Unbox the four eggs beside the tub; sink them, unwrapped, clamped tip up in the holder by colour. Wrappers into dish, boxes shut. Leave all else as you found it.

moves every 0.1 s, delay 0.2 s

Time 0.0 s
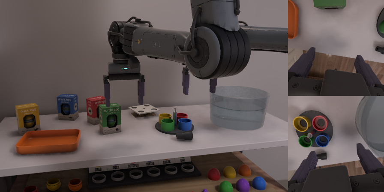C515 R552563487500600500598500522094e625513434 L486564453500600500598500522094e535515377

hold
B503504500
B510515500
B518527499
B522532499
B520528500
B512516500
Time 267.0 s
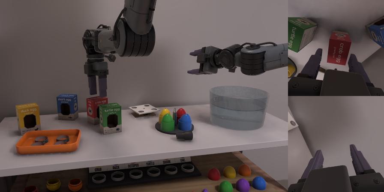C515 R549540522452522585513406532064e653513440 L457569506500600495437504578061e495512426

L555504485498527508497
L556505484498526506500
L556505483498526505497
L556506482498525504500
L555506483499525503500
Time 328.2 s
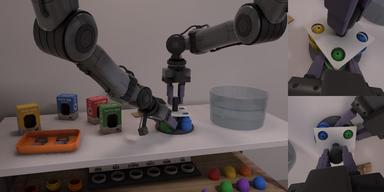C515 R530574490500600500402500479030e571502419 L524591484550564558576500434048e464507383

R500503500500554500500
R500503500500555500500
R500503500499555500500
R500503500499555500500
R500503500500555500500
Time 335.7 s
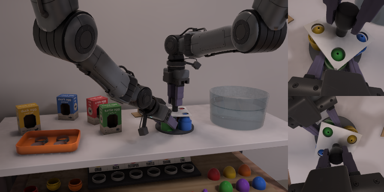C515 R530574490500600500446500584030e567507410 L524591484550564558576500435048e464507383

R499502500500514500500
R500502500
hold
R500502500500506500500
R500502500500525500500
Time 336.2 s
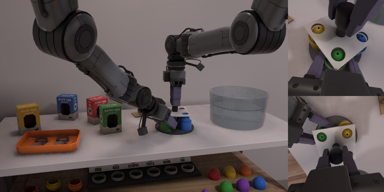C515 R530574490500600500490500599030e566507409 L524591484551564558575500434048e464507384

R500502500500542500500
R500502500500533500500
R500502500500514500500
hold
hold
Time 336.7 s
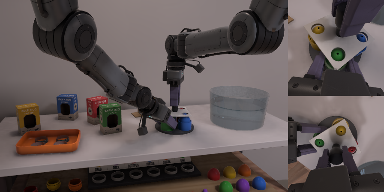C515 R530574491500600500529500596031e565507408 L524591484551564558575500434048e464507384

L501500500500500500513
hold
R501502500500503500500
hold
hold
hold
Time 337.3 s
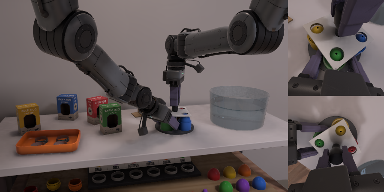C515 R530574491500600500531500595030e564507408 L525591484551564557575500433061e464507384

R501502499 L497497498
L493492493
L488486487
L483480481
R501497499500500500500 L482474479
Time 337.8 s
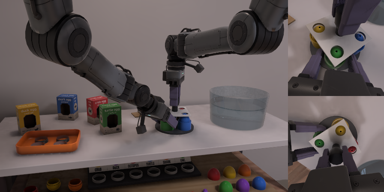C515 R530574491500600500532500595030e564507408 L522589482551564558575500434061e462509381

R501489499500499500500 L484469481
R503478502502500500500 L489469487
R507469506504502500500 L494474495
R513462507506506500500 L498484499
R519458508509511501500 L500494501
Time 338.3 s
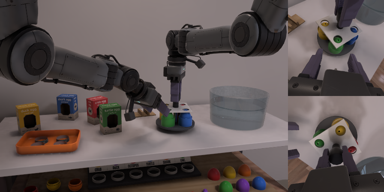C515 R531570490500600501531499595030e565508407 L515575472551564558575500434061e449514364

R523459508510514503500 L500499501
R525460508510515506500
R528462508509516507500
R531466508509515507500
R536471508508513506500
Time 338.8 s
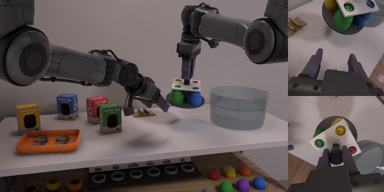C515 R543547495496598518553487583030e572511401 L514571472551564558575500434061e447514363

R541477508506512504500
R543482508505510502500
R545486507504508501500
R546490506503507501500e508500501
R546492506502507501500
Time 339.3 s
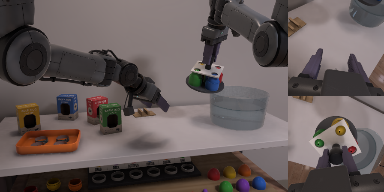C515 R564535499494595531572483567030e575513397 L514571472551564558575500434061e447514363

R546495505500506501500
R546498503496504501500
R540500502494503501500
R531501502495502501500
R519501501496501501500
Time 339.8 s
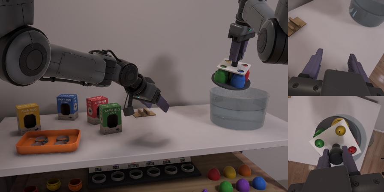C515 R589533501495596528579487560030e578512401 L514571472551564558575500434061e447514363

R507500500
hold
hold
hold
hold
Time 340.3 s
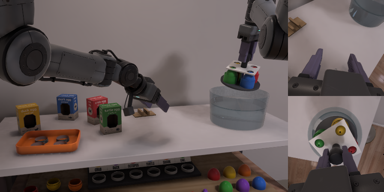C515 R596534501494597523580491559030e580510405 L514571472551564558575500434061e447514363

R500506503498500499500
R499515506495500498500
R499521508492500498500
R499523509491500498500
R498524509490499498500
R498524509491499498500
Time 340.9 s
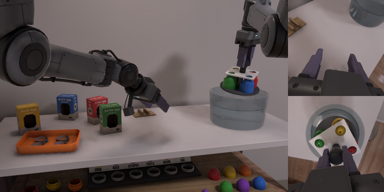C515 R596541503497599515580494560030e583509408 L514571472551564558575500434061e447514363

R499521507494500499500
R500517504497500499500
R500515501498500499500
R500514500
R500515500
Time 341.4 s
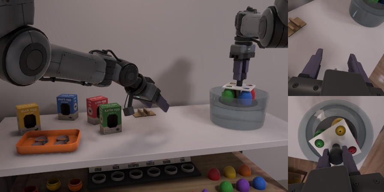C515 R595553507499600502579500561030e584504416 L514571472551564558575500434061e447514363

R500515500
R500516500
R500516501
R500516500
R500515500
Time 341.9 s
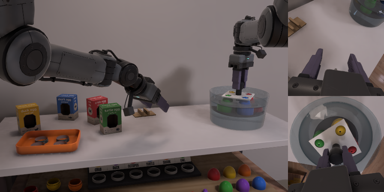C515 R595564507500600500579500561030e584504417 L514571472551564558575500434061e447514363

R500513499
R500511500
R500509500
R500508500499500500516
R500504500
